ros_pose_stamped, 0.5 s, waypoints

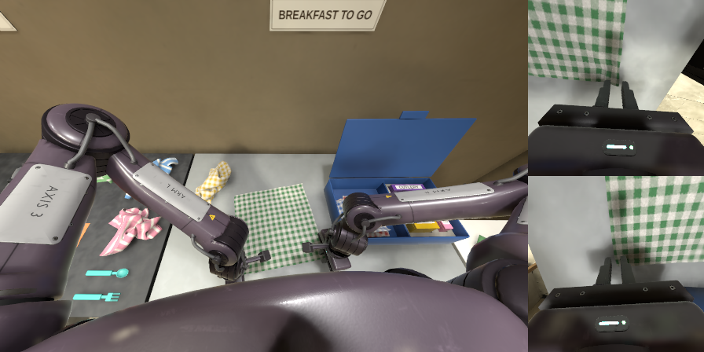R 227 -230 26, 0 1 -100, 100 3 0, 16. L 218 58 26, 0 0 -100, -100 -3 0, 20. Base. Head -8 54. Camera 127 -12 669, 58 -8 -81, -14 -99 0
right_pose: {position: {x: 0.2275, y: -0.2297, z: 0.0263}, orientation: {x: -0.696, y: -0.719, z: -0.002, w: 0.002}}
right_gripper: {position: 0.0158}
left_pose: {position: {x: 0.2180, y: 0.0577, z: 0.0259}, orientation: {x: -0.717, y: 0.697, z: -0.001, w: 0.002}}
left_gripper: {position: 0.0200}
base: {forward: 0.0000, left: 0.0000, turn_left: 0.000}
head: {pan: -0.140, tilt: 0.941}

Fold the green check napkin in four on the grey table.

right_pose: {position: {x: 0.2207, y: -0.2328, z: 0.0601}, orientation: {x: -0.696, y: -0.718, z: 0.001, w: 0.000}}
left_pose: {position: {x: 0.2113, y: 0.0606, z: 0.0594}, orientation: {x: -0.717, y: 0.697, z: -0.001, w: 0.002}}
